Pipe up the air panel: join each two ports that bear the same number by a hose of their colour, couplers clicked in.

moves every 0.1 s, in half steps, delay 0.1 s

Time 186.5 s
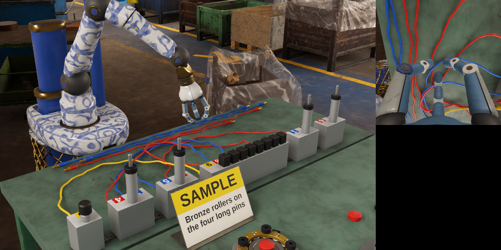C524 R508667647525596507520502402024t500480647i517510647m482510647e423564645

R559514587500474498500
R559522585498474498500
R553528577498476498500e560540512
R541532561500482498500
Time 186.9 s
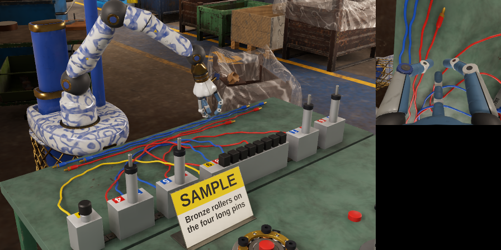C524 R520670664524597511537501407024t500480647i517510647m483510647e437571648

R526530539500490498500
R511518519
hold
hold
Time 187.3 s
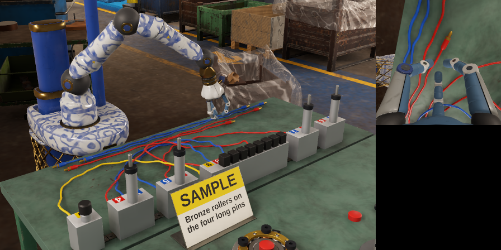C524 R528677676523597512548500412024t500480647i517510647m483510647e445577650

R500498498
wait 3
R500498500
hold
hold
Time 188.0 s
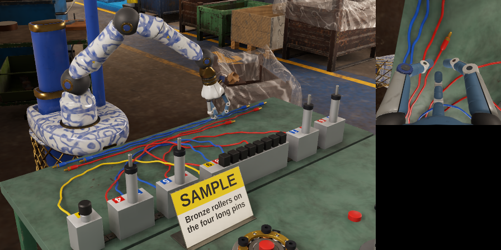C524 R528677676523597512547500412024t500480647i517510647m483510647e445577650

R511510505500498500500
R521524509
R526536510500498500500
R521542509500498500500
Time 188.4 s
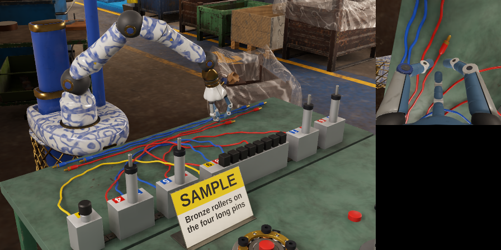C524 R531680677523597513548500413024t500480647i517510647m483510647e447579651

R511538507500498500500
R503528504
R500514500
hold
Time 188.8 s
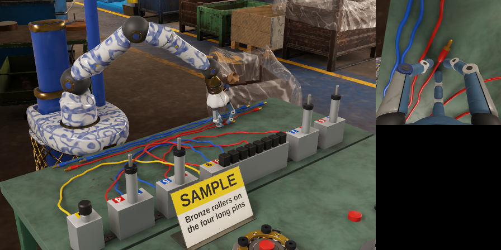C524 R533687678522597513550500413022t500480647i517510647m485509645e452584651

hold
Rm496501503
Rt500503500i497498500m498500502
R500506502t500505500i495497500m501499502
R500508502t500505500m501499502
Rt500505500i495497500m501499502
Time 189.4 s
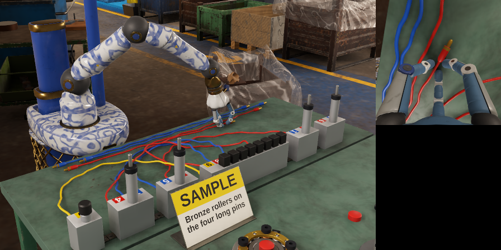C524 R533687678523597513550500413015t500484647i514508647m488507645e452585651

R500508500t500505500i495497500m501499502
Rt500505500i495497500m501498502
Rt500506499i495497499m502498501
Rt500506499i494497499m503497500
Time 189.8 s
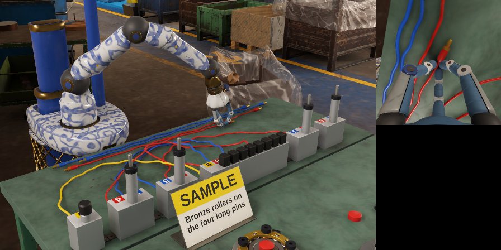C524 R533687678523597513550500413007t500487647i509506647m491506646e452585651

Rt500503499i494496499m499499500
Rt500502499
hold
Rt500520489i478487483m520487486
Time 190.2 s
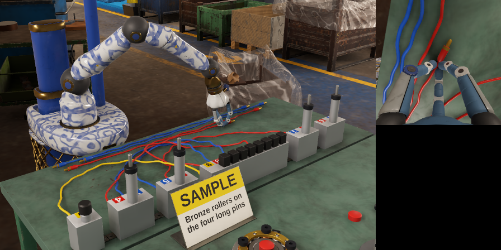C524 R533687678523597513550500413005t500487648i507504648m491506646e452585651

R500508498t500535475i462478459m536478464
R500488498t500544461i455474435m543474443
R501466494m538476448
R502444488t500541464i456474440m537476452
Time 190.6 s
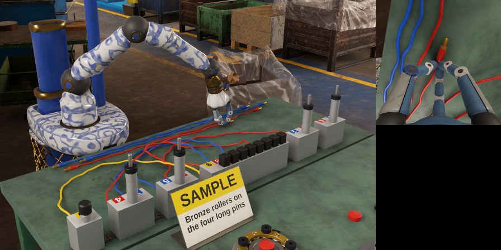C524 R533685678522597513549500413000t500489647i506504648m498504643e452584651

R501438482t500537470i459476450m533478461
R502460486t500533476i463478459m529480469
R501486494t500528482i467481469m524483478
R500498500t500524486i472483476m519486484
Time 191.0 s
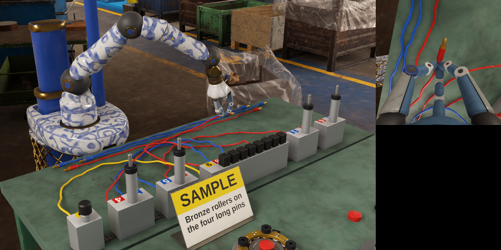C524 R534675675523597513550500413000t500489647i506504648m497504643e448580650

hold
hold
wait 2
R500500500
hold
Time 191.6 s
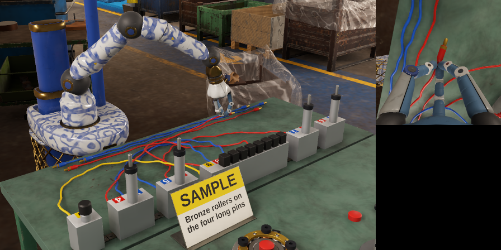C524 R534675675523597513549500413000t500489647i506504648m497504643e448580650

hold
R495488482502514500500
R491476463504526499500
R487472453504532499500
R489476453502534500500
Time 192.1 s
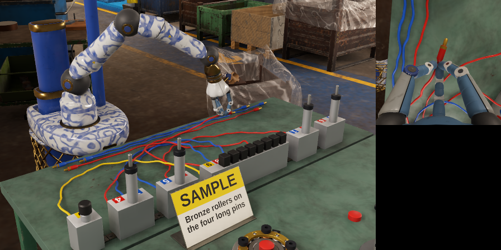C524 R532672670525596512538501407000t500489647i506504648m497505643e446578650

R489478453502532500500
R489480451504532499500e478484489
R487482449504532499500
R487486451504532499500
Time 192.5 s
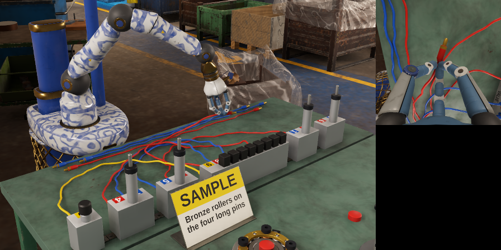C524 R531668661527596508516503401000t500489647i506504648m497505643e440573649

R489488451502532500500
R489490449502532500500
R488492447502534498500
R488494447502534498500
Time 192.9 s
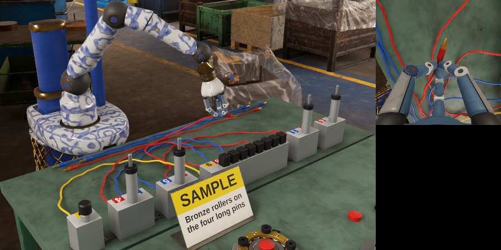C524 R528665649529596503492506401000t500489647i506504648m497505643e436570648

R489496449502532498500
R489498449502532498500
R488498447502532498500
R491500449502532498500
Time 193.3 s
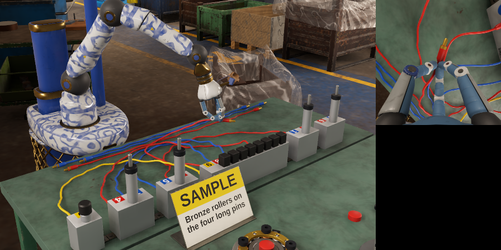C524 R525664636531595496464508407000t500489647i506504648m497505643e434569648

R493502449501532496500
R495502448501532496500
R494502446502534498500
R499504448500534498500
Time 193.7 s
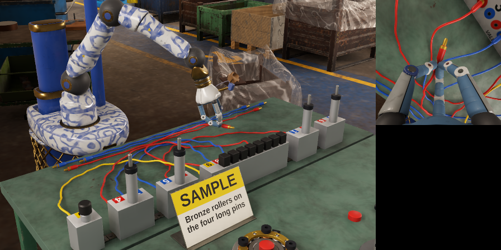C524 R524665626532594491445511417000t500489647i506504648m497505643e433569647

R503506449499532496500
R507508451499532496500
R515512451499532496500
R522520456499532496500
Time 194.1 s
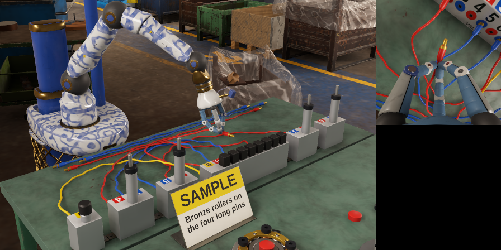C524 R525667613530594482424513437000t500489647i506504648m497505643e436571647

R528526458499530496500
R528532458499524496500
R527536462500514498500
R522534469e525534474
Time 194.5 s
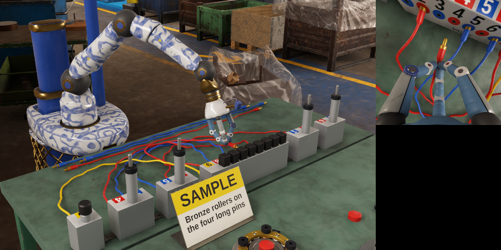C524 R531673603528593477413515453000t500489647i506504648m497505643e444578646

R514520482e511520480
Re503506495
hold
hold
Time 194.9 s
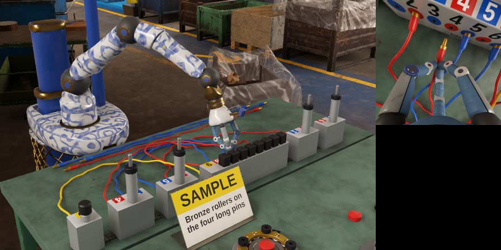C524 R533677600528593476412515454000t500489647i506504648m497505643e448583642

R500500498
R505502491500502498500
R508504483499504496500
R509502480
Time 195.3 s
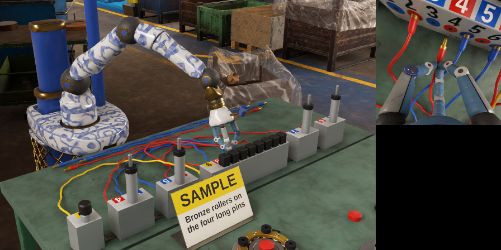C524 R534677599529593476412516455000t500489647i506504648m497505643e448583642

R510500484
R510500488
R509500491
R508500489
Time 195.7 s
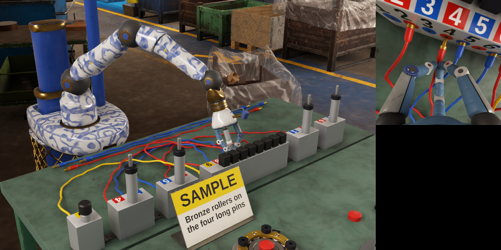C524 R536677595529592476412516455000t500489647i506504648m497505643e449586640

R508500489
R507498489
R506498487t500528482i467481469m524483478
Rt500532477i463478461m528481471
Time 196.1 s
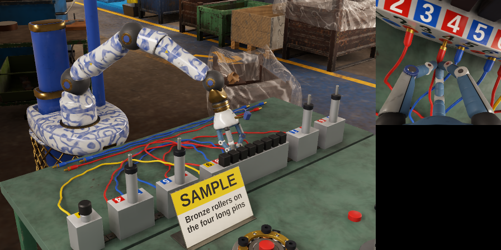C524 R537677594529593476412516455000t500489647i506504648m497505643e451588639

Rt500535473i460476454m532479465
R503500492t500538468i458475447m534477458
Rt500541464i456474440m537475452
Rt500542461i455474435m538475448
R508498485
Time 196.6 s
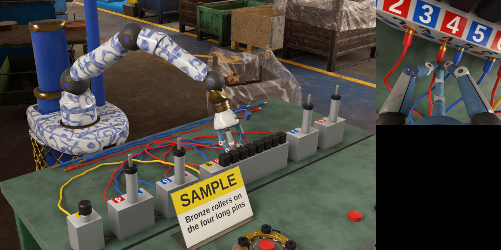C524 R537677593529593476412516455000t500489647i506504648m497505643e451588639

R513496478t500542462i455474436
R512500474
R516502469
R516502469m538475449
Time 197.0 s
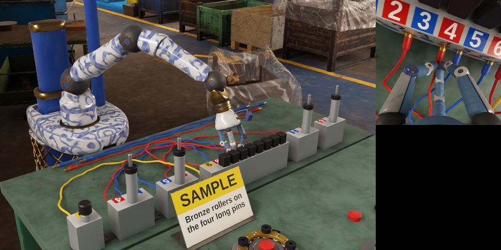C524 R538677592529593476412516455000t500490647i506504648m497505643e452590637

hold
R509496479
hold
R505498489
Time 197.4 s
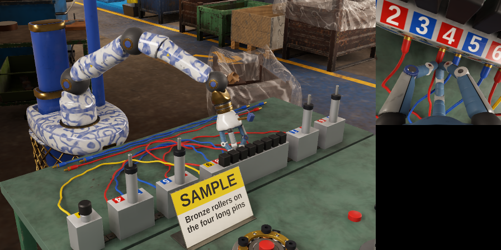C524 R539677591528593477412516455000t500490646i506504648m497505643e452592636

R498498500
R497498505
R497498505
R496498503
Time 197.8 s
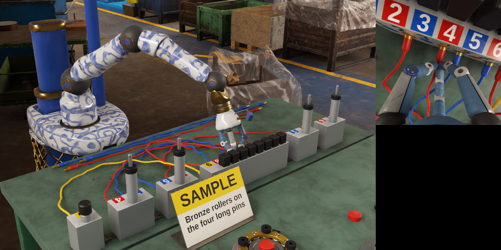C524 R539677591529593476412516455000t500490647i506504648m498505643e451589638

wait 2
Rt500539467i458475444m535476456
Rt500523484i473484472m520485480
Rt500500497i499499494m496499499
Rt500491500i511506499m486505504
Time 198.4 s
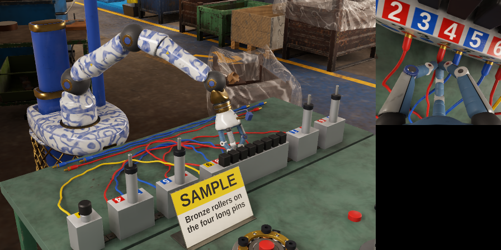C524 R539677592529592476412516455000t500489647i506504648m497505643e451589638

Rt500490501i512507500m483506505
Rm482507505
Rt500497500i504502501m487505503
Rm491503502
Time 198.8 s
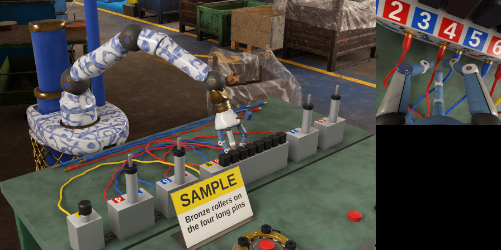C524 R538677592529592475412516455023t500480647i517510646m484510646e451589639

R500498500t500501500
Rm503498499
R498484502m506498499
R495458507m507498499
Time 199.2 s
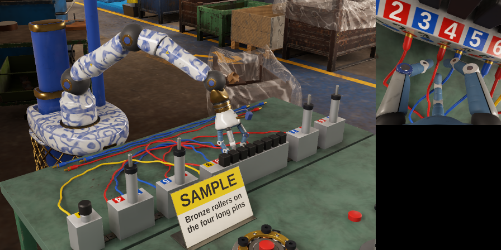C524 R538677592529592476412516455029t500480647i518510647m476513648e451589639

R488438514500496500500m505498499
R481434523500488502500
R476442528499478504500
R474456530499470504500
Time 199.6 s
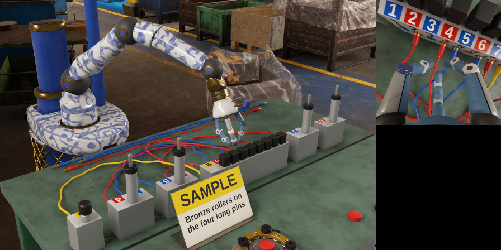C524 R536665595530592477414516452024t500480647i517510647m483510647e446582641

R475468534501468504500
R471478535501468504500
R469486537501466504500
R465492537501466504500
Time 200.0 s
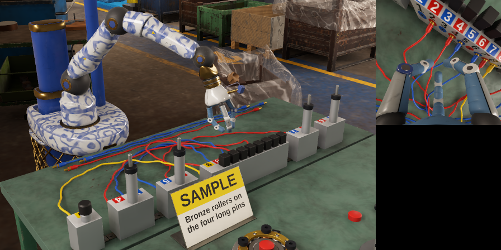C524 R530658603533593483428513432023t500480647i517510647m483510647e438574642

R465498537501466504500
R465502537499466504500
R465506535499468504500
R465510535499468504500
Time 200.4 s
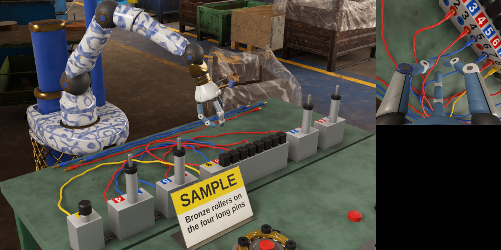C524 R522657611534594491447511416023t500480647i517510647m483510647e430568642

R465512535499466504500
R465512535499466504500e475490492
R465512535499466504500
R464512533499468504500
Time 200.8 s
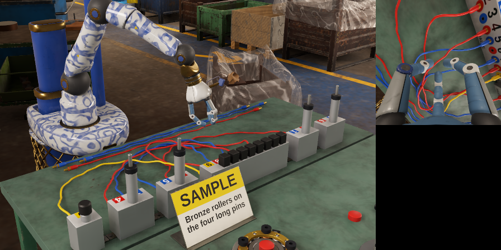C524 R516659619533594497467509406023t500480647i517510647m483510647e424565642

R465512535499468504500
R465514535498466502500
R464514533498466502500
R465514535499466504500
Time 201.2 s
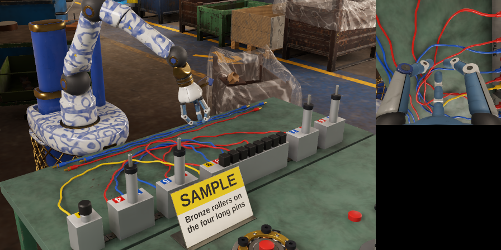C524 R507662628531595504496506400023t500480647i517510647m483510647e419563642

R467512535498466502500
R467512535496468503500
R465512535496468503500
R465514535498466502500
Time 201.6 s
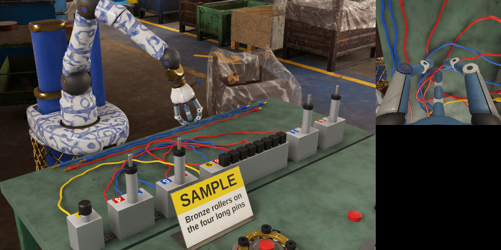C524 R499665636527596509521504402023t500480647i517510647m483510647e415561643

R464514533498466500500
R465512535496466501500
R467512537496466501500
R467512535498468500500
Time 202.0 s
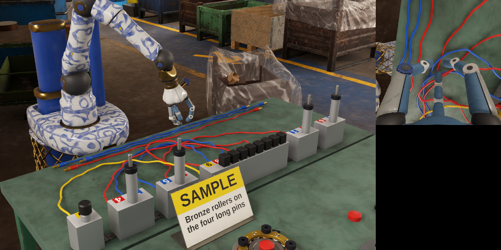C524 R492668643524596513543502410023t500480647i517510647m483510647e411559644

R473510526498476502500
R488504512498488502500
hold
hold
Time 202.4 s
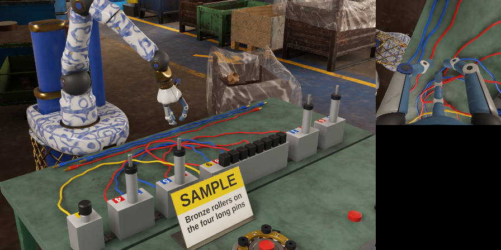C524 R485671649521597515560500420023t500480647i517510647m483510647e410559646

hold
B500503500
B500508500
B500515500
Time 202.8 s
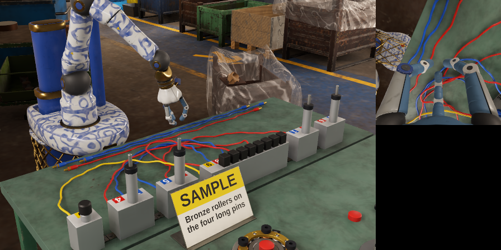C524 R486670650521597516561500421023t500480647i517510647m483510647e410559646

B500520500
B500525500
B500530500
B500535500
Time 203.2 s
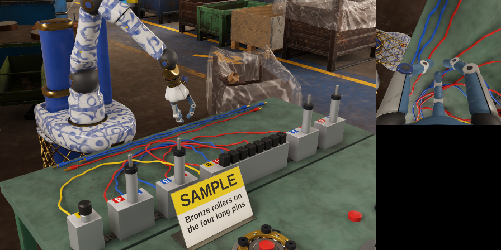C524 R494670656520597516561500421023t500480647i517510647m483510647e417559651

B500540501
B500543501
B500546500
B501548500
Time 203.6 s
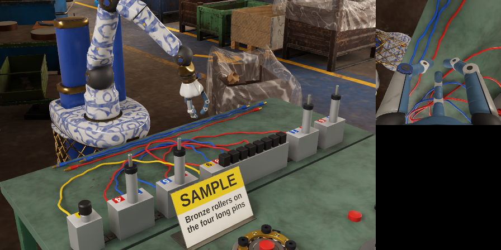C524 R508671667520597516561500421023t500480647i517510647m483510647e430559662

R500500500 B501550500
B500551500
B500552500
B500551500
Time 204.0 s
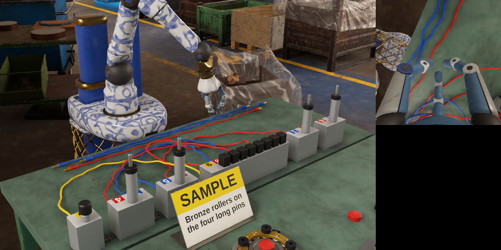C524 R524671679520597516561500421023t500480647i517510647m483510647e448559675

B500550500
B500549501
B500547501
B500543500
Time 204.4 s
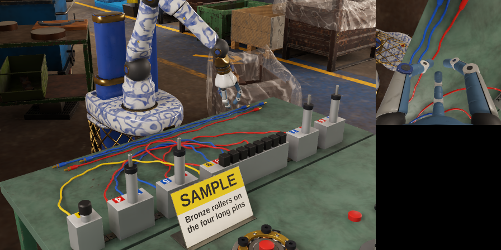C524 R543671694520597516561500421023t500480647i517510647m483510647e466559689

B501540500
B501536500
B500532500
B500527500
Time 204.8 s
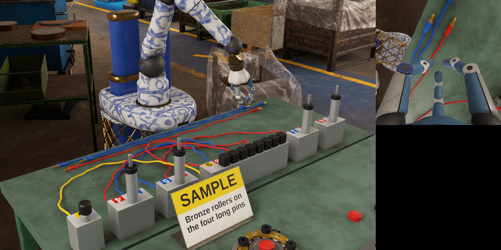C524 R556671703520597516561500421023t500480647i517510647m483510647e480559700

B500521500
B500515500
B500510500
hold
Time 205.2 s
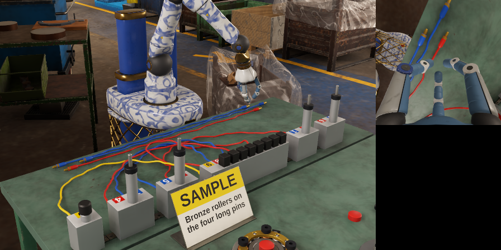C524 R563671710520597516561500421023t500480647i517510647m483510647e488559706

hold
hold
hold
hold
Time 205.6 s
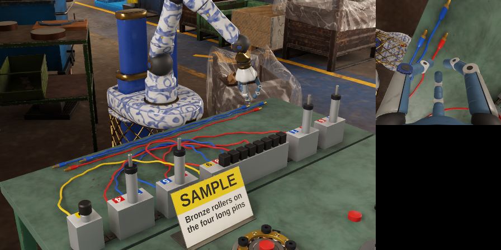C524 R564671710520597516561500421023t500480647i517510647m483510647e489559706

R507520507
R514542516500502500500
R519560520
R515566518500504500500
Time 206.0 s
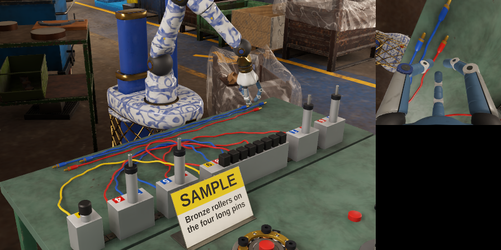C524 R566677712520597516560500420023t500480647i517510647m483510647e492560704

R510556511
R505538505
R500520502500500498500
hold
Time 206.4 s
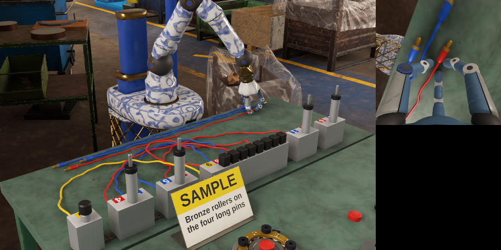C524 R568687714520597515559500419022t500480647i517510647m485509645e502565701

Rm495501503
hold
Rt500502500i497499500m497500503
R500508500t500505500i496498500m500499502
Ri495498500
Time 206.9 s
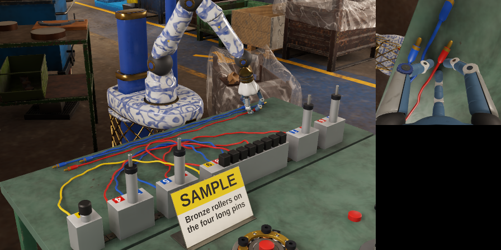C524 R568687714521597515559500419020t500481646i517510647m487509644e502565701

R500510500t500504500i495497500m500499502
R502512500t500504500i495497500m500498502
Ri495497500m500498502
Rt500503501i495497500m500498502
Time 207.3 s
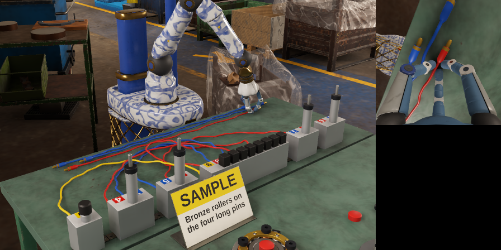C524 R568688715521597515559500420010t500486646i512507647m491507645e502565701

Rt500504501i495497500m501498502
Rt500505500i495496499m501498501
Rt500506500i494496499m502497501
Rt500502499i493495498m503496500
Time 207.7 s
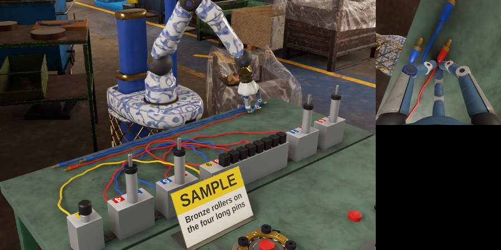C524 R568687715520597516559500420005t500487647i508505648m493506646e502565701

R504514497i493495498
R504512497i497497498m504496500
R502502500m504496500
R502490500t500502499m504497500
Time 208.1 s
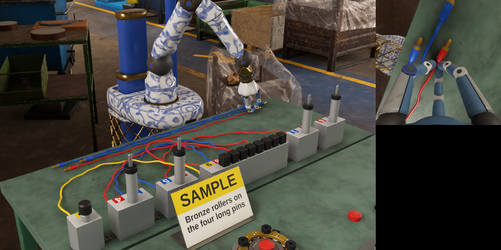C524 R568687714520597516559501419002t500486648i506503649m495504647e502565700

R504470497t500511495i486492492m511494493
R505452493t500527484i466482472m530483473
R506450487t500530480i463480465m534480465
R508458487t500523486i470485475m528483475
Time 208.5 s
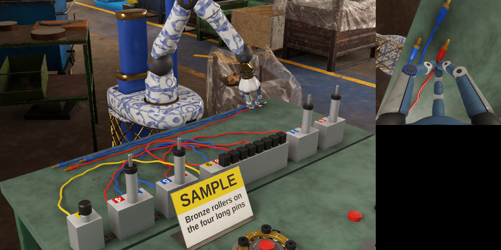C524 R569681714521597515559500419000t500487647i505501648m495503648e498563702

R505476491i470485475
R502492498
hold
hold
